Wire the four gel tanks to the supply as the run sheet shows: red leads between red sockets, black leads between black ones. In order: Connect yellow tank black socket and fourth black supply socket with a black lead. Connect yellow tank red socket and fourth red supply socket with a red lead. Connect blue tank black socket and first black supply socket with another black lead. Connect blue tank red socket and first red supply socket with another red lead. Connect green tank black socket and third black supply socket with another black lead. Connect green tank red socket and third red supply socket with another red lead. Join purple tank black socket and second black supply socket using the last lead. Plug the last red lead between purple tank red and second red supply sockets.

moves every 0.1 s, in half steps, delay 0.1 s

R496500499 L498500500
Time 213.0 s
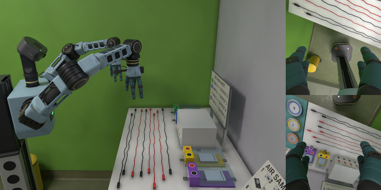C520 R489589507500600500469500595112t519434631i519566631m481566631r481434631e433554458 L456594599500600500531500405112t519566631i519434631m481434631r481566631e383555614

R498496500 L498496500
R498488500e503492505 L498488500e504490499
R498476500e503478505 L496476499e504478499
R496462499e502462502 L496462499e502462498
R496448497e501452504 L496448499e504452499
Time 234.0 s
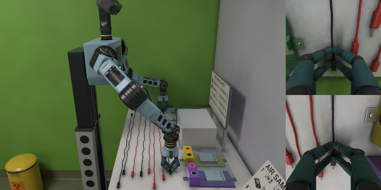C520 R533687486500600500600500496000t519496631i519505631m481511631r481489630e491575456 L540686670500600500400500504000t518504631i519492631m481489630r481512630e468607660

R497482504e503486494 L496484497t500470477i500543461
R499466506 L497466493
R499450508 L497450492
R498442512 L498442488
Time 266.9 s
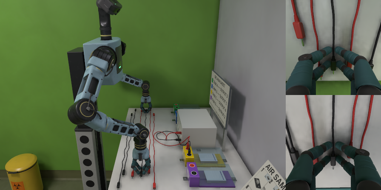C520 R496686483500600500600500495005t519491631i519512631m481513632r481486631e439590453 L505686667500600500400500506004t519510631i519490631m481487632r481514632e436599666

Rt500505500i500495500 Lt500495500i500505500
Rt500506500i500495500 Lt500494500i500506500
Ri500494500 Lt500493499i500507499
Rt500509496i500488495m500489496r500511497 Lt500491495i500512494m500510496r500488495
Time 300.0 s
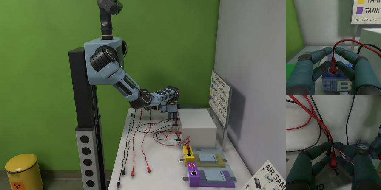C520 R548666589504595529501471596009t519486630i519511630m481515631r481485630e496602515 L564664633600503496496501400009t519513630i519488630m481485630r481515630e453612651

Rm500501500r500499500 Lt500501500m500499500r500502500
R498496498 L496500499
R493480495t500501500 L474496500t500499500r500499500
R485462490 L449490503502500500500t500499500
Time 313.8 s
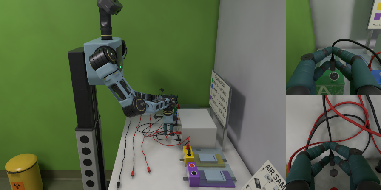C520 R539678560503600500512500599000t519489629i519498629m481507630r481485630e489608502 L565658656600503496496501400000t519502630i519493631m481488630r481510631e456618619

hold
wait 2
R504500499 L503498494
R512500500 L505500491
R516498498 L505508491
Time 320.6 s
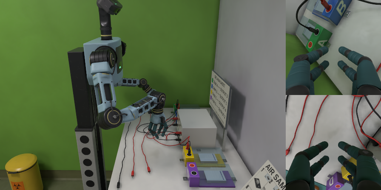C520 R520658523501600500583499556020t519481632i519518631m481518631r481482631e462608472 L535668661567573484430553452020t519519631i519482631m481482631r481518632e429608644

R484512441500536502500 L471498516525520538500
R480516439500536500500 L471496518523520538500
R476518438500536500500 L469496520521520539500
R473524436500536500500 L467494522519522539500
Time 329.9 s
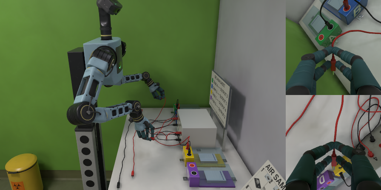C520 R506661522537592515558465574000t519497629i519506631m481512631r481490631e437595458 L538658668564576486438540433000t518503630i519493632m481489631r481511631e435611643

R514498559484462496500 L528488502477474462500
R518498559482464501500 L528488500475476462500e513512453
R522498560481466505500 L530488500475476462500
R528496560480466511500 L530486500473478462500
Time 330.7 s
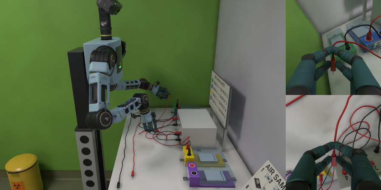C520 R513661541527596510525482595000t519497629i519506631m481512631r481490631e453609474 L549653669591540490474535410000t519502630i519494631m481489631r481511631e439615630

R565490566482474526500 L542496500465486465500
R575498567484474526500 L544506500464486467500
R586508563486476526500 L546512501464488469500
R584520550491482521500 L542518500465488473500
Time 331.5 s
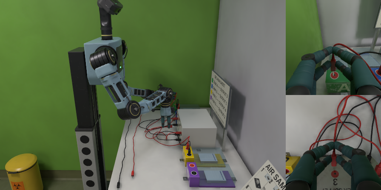C520 R536664558503600500504500600000t519498629i519506631m481512631r481490631e483611501 L563655669600506495495504400000t519502630i519494631m481489631r481511631e458618624

R510510497500500498500
hold
hold
hold
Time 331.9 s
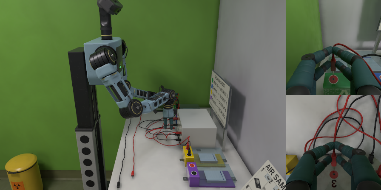C520 R539667558503600500504500600000t519498629i519506631m481512631r481490631e485610502 L566656669600503496496501400000t519502630i519494631m481489631r481511631e463618625

hold
hold
R496498497 L496498497
hold
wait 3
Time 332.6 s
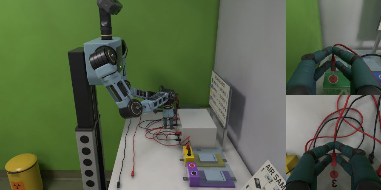C520 R538667558503600500504500600000t519498629i519507631m481512631r481490631e484610502 L566656669600503496496501400000t519502630i519494631m481489631r481511631e462618625

R506500499 L500506498
R514500498 L500512498
R518498499 L500518498
R518498499 L500516500
R516498498 L498516500
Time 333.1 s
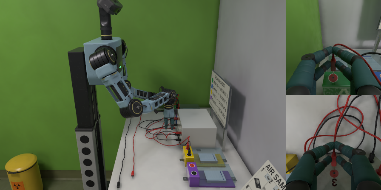C520 R540667558503600500504500600000t519498629i519507631m481512631r481490631e485609503 L566658669600503496496502400000t519502630i519494631m481489631r481511631e463618625

R514498498 L496514499
R512498498 L494512497
R510496497 L494510497
hold
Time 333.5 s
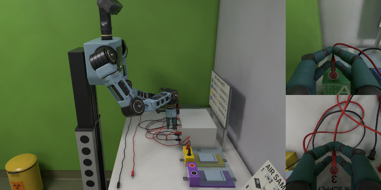C520 R542667558503600500504500600000t519498629i519507631m481512631r481490631e487609503 L566661669600503496496501400000t519502630i519494631m481489631r481511631e465617626

hold
hold
R500498498
hold
hold
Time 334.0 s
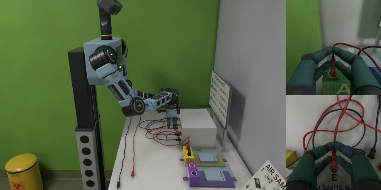C520 R544666558503600500504500600000t519498629i519507631m481512631r481490631e488608504 L566662669600503496496502400000t519502630i519494631m481489631r481511631e465617626

R508496497 L496508499
R516496498 L494516499
R523496497 L494522499
R527496498 L494528497
R529496498 L496526497
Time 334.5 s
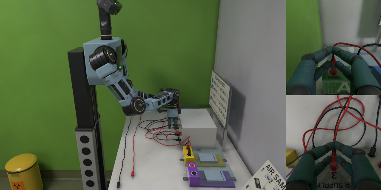C520 R545666558503600500504500600000t519498629i519507631m481512631r481490631e489608505 L566663669600502496496502400000t519502630i519494631m481489631r481511631e466617627

R531498496 L496528497
L498526498
Lt499470477
hold
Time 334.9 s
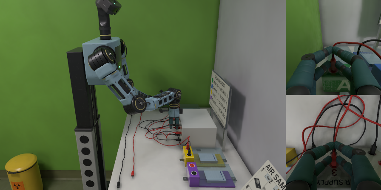C520 R547666558502600500504500600000t519498629i519507631m481512631r481490631e491606506 L565665669600501496496502400000t519502630i519494631m481489631r481511631e469617629

hold
L498518498497500506500
Ri500456458
hold
hold
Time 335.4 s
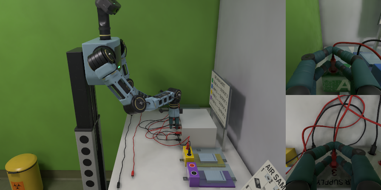C520 R547666558502600500503500600000t519498629i519507631m481512631r481490631e491606506 L565665669600501496496501400000t518502630i519494631m481489631r481510631e469617629

hold
R506498499 L498506498
R494498499 L498494498
R492500499 L498492498
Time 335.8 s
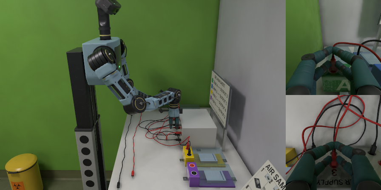C520 R547666558502600500504500600000t519498629i519507631m481512631r481490631e491606506 L565665669600501496496501400000t518502630i519494631m481489631r481510631e469617629

hold
hold
hold
hold
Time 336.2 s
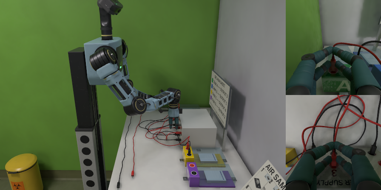C520 R547666558503600500504500600000t519498629i519507631m481512631r481490631e489607505 L566665669600503496496501400000t518502630i519494631m481489631r481510630e467617628

R494498497
Lt501470477
Rt500526481i500459464m500458467r500541466 Lt501473480i500542463m500542466r500459467
Rt500511492i500476483m500473484r500525484 Lt500488492i500525483m500527484r500475485
Rt500492500i500501497m500496497r500501497 Lt500508500i500499497m500503497r500498498
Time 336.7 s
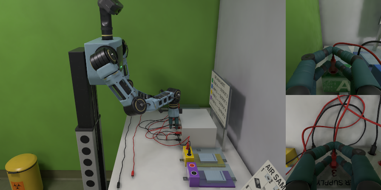C520 R547666558503600500504500600000t519498629i519507631m481512631r481490631e489607504 L566665669600503496496501400000t518502630i519494631m481489631r481511631e467617627

Rt500485502i500511500m500506500r500492500 Lt500515502i500489500m500494500r500507501
Rt500484502i500513500m500506500r500492500 Lt500516502m500493500r500508501
Rt500490502i500514502m500506501r500492501 Lt500511501m500494500r500507500
Rt500497501i500506501m500502501r500497501 Lt500503500m500497500r500503500
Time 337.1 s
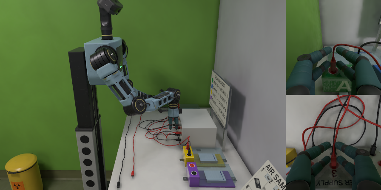C520 R546666558503600500504500600014t519484631i519514630m481516631r481484630e489607504 L565664669600503496496501400013t519516631i519487631m481484631r481516631e466617627

Rt500501500i500501500 Li500498500
R496490497i500498500m500499500r500501500 L486498500m500501500r500499500
R487468494 L460492498502502500500t500499500
R472448484502504500500 L434488497506504503500
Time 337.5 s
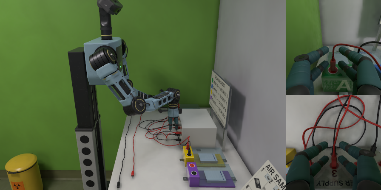C520 R546666558503600500504500600022t519482631i519519631m481519631r481481631e489607504 L565664669600503496496501400020t519519631i519483631m481481631r481519631e466617627

R454434469504508503500 L416484494513508506500
R439440447507516507500 L409490485523514509500
R428454425511524510500 L409498475533520513500
R422474412512532514500 L416504468538524517500
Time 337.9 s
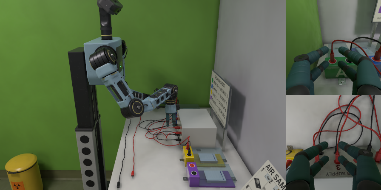C520 R540657554502600502508498600020t519482631i519518631m481518631r481482631e486609499 L554663668600507493493506400020t519518631i519482631m481482631r481518631e456618624

R422488406512538516500 L420508464540524520500
R426498409514540518500 L426506465542524520500
R433502414514540518500 L430506470539524522500
R439504421514540518500 L435504473539524522500
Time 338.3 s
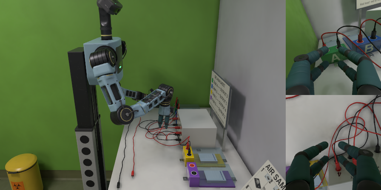C520 R528654540496599509526492596020t519482631i519518631m481518631r481482631e473612486 L541664663597519484479526406020t519518631i519482631m481482631r481518631e444616622

R444502425511540520500e425500459 L439502477539524524500
R447502430509542520500 L442500480539524526500
R449502434509542520500 L444500482539522528500
R450502436507542519500 L446498484539522528500
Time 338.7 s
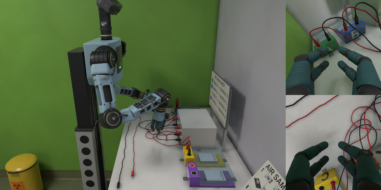C520 R519654529489598519548489587020t519482631i519518631m481518631r481482631e461612479 L531665659591536477463542417020t519518631i519482631m481482631r481518631e433613621

R452500437507540519500 L446498484536522529500
R454500437505540519500 L448498485536522531500
R455502435503542519500e446476464 L447498486536522531500
R453504435499542520500e448468456 L449498487534522533500
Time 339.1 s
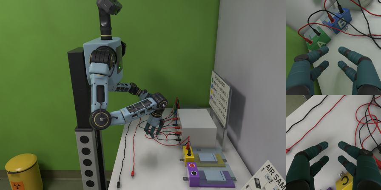C520 R511654519484595526568491573020t519482631i519518631m481518631r481482631e450610474 L522666656581554477446550432020t519518631i519482631m481482631r481518631e424608621

R451506432497542518500 L449498487531522535500
R449506432494542517500 L449498487529522536500
R445510430490542515500 L447498488529522536500
R442514425486542512500 L445500488527522538500
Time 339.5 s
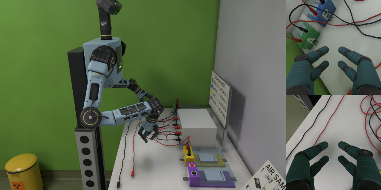C520 R504655508482594530583498555020t519482631i519518631m481518631r481482631e441605468 L513666654566572480430550449020t519518631i519482631m481482631r481518631e418604622

R438518423483542508500 L443498490527524538500
R435524418479540505500 L443498490525524538500
R431528414476538501500 L439500489523526540500
R430534411472536498500e408464523 L435502489523526540500
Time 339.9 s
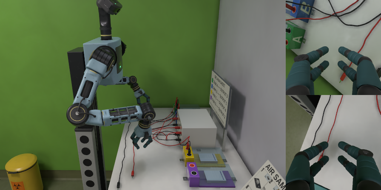C520 R494658496483595527594507534020t519482631i519518631m481518631r481482631e429599466 L504666652547587485415540466020t519518631i519482631m481482631r481518631e414600624

R426540409471534494500e406464537 L431506488520526541500
R422546406469532492500e409462546 L425510489520528541500
R420550406469530490500 L421518487518528541500
R425552413473526488500 L421524487517528537500
